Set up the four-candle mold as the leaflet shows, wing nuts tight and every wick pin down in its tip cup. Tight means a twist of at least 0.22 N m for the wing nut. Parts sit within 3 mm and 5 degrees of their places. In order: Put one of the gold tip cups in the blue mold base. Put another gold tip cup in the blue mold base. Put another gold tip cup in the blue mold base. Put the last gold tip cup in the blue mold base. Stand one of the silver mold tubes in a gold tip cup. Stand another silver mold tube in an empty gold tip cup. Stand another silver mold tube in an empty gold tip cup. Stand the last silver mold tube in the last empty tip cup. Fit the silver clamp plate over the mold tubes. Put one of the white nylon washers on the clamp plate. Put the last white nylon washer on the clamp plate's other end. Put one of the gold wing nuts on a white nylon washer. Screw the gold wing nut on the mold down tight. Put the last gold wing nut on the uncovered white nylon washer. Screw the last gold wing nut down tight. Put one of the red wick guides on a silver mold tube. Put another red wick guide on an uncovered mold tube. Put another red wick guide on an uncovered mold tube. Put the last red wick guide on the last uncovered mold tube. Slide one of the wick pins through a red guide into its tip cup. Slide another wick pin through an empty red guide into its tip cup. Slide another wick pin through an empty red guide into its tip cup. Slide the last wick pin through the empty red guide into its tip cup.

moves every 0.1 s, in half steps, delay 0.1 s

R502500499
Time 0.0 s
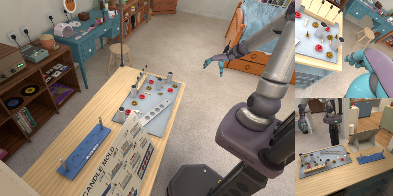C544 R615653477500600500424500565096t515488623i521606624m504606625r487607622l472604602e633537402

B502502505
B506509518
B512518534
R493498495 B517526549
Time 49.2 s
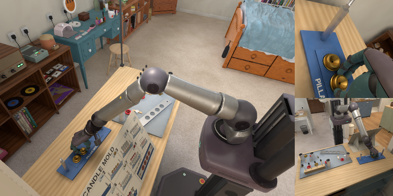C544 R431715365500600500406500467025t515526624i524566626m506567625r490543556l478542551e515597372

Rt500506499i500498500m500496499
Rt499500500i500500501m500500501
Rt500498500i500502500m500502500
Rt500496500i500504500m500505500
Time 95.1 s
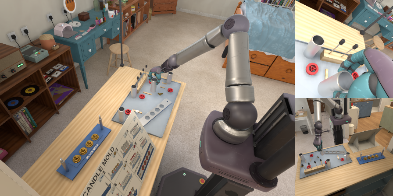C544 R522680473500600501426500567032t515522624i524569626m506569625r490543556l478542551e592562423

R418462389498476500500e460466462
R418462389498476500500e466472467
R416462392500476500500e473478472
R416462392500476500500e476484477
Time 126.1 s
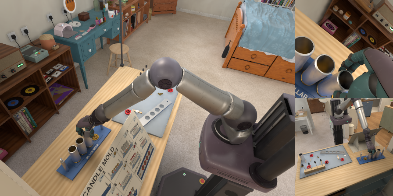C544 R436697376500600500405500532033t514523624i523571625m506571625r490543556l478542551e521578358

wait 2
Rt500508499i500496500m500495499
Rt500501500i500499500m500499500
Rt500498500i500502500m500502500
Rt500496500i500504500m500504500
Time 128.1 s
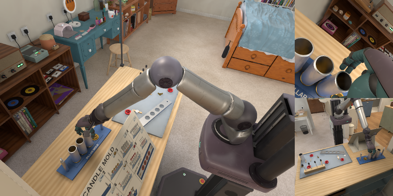C544 R436694376500600500405500532053t515513624i524581625m506581626r490540565l479539559e521578359

R532398533500502500500
R554422562
R575452587
R588480606500502498500
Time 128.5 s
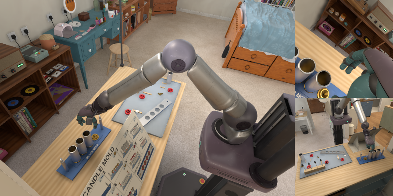C544 R442680383500600500405500533053t515512624i524581625m506581626r490540566l479539560e529566364

R592494611500504500500
R594500611
R596502610
R596504610500502500500
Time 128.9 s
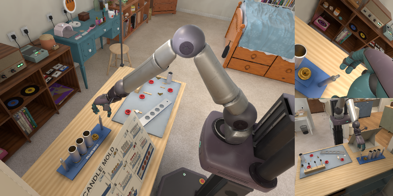C544 R458679403500600500406500534053t515512624i524581625m506581626r490540566l479539560e539559380

R597506612
R595506613500504500500
R595504613
R594504611
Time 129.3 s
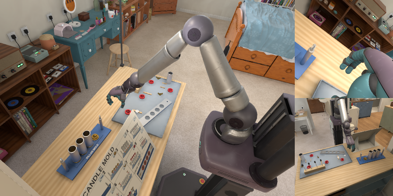C544 R474680422500600501407500536053t515512624i524581625m506581626r490540566l479539560e550557396

R594504611500502500500
R596506610
R594506611498504500500
R596506610e638544608
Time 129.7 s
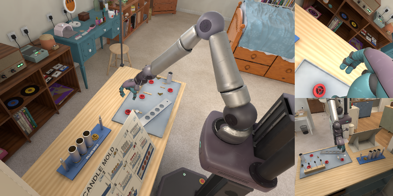C544 R487681438500600501407500536053t515512624i524581625m506581626r490540566l479539560e562559409

R595504613500504500500e647556600
R595502613e652566589
R595502613e652574575
R595504613500504500500
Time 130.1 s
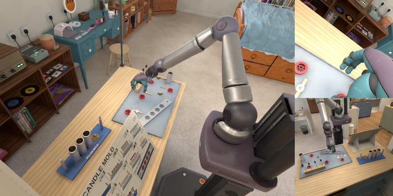C544 R503682457500600500408500538053t515512624i524581625m506581626r490540566l479539560e585567426

R595504613
R594504611
R596504610500502502500
R596504608500504502500
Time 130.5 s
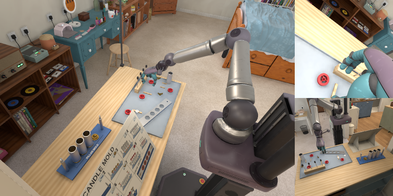C544 R520683478500600500408500540053t515512624i524581625m506581626r490540566l479539560e613584436

R594504609e585584511
R594504609e568584509
R594506609500502500500e556578505
R594506609e537572506
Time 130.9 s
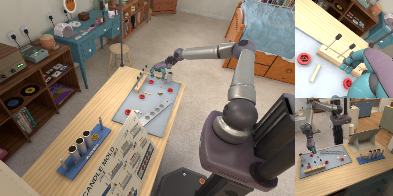C544 R533684495500600500409500541053t515512624i524581625m506581626r490540566l479539560e623594437

R594506607500504500500e526574508
R594506609
R591504605
R582504594502502500500
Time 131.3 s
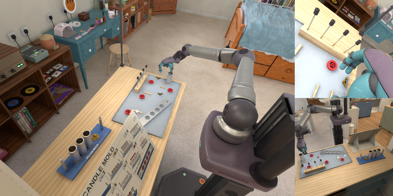C544 R549685513500600500409500542053t515512624i524581625m506581626r490540566l479539560e628606438

R569504578502502500500
R546502549
R524500525
hold
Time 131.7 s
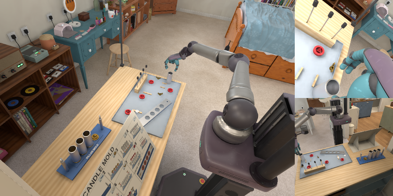C544 R560686525500600500410500543053t515512624i524581625m506581626r490540566l479539560e626614440

hold
hold
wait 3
R497496494
hold
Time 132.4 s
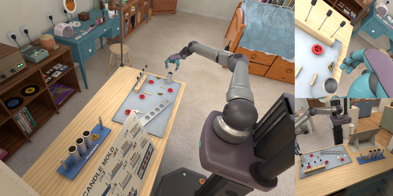C544 R560686526500600500410500543053t515512624i524581625m506581626r490540566l479539560e625615440

hold
hold
R502518498
R502538498
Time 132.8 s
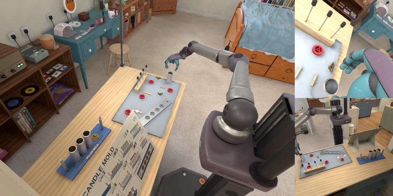C544 R560686526500600500410500543053t515512624i524581625m506581626r490540566l479539560e626614440

R502558498
R502564498
R502562498
R502552498e492538501
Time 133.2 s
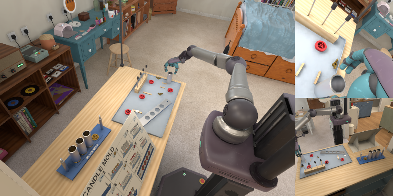C544 R560695526500600500410500543053t515512624i524581625m506581626r490540566l479539560e625619441

R502532498e496528501
R500516498
hold
hold
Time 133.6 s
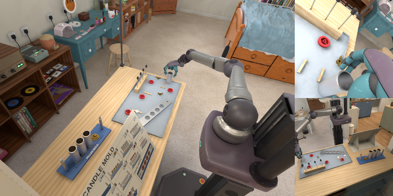C544 R560700526500600500410500543053t515512624i524581625m506581626r490540566l479539560e624624441

hold
Rt500505500i500495500m500494500
hold
Rt500505500i500495500m500494500
Rt500504500i500495500m500494500
